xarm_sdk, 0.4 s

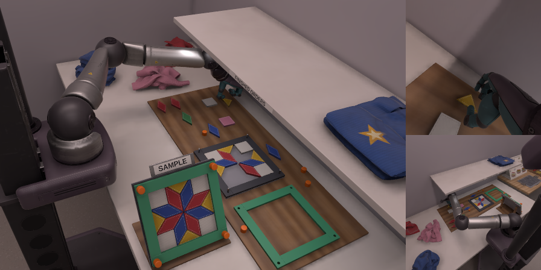R 697 220 30, 0 0 -100, 100 -1 0, 23, tips 17 20 107, 17 73 108, 7 44 74, -10 40 66, -22 39 60. Base. Camera -6 -810 851, 38 67 -64, 89 -45 7
arm.set_servo_cartesian([697.0, 219.9, 30.2, -179.7, 0.0, 89.7])
arm.set_gripper_position(205)
arm.move_thumb(17.0, 20.1, 106.7)
arm.move_index(16.7, 72.9, 107.9)
arm.move_middle(6.5, 43.5, 74.0)
arm.move_ring(-10.0, 40.1, 65.8)
arm.move_little(-21.6, 38.9, 59.7)
base.move(0.0, 0.0, 0.0)

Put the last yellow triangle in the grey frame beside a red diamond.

arm.set_servo_cartesian([697.8, 220.6, 27.7, -180.0, 0.2, 89.7])
arm.set_gripper_position(208)
arm.move_thumb(17.0, 19.8, 106.7)
arm.move_index(16.7, 73.1, 107.9)
arm.move_middle(6.5, 43.6, 74.1)
arm.move_little(-21.4, 38.9, 59.8)
base.move(-0.1, 0.1, 0.0)
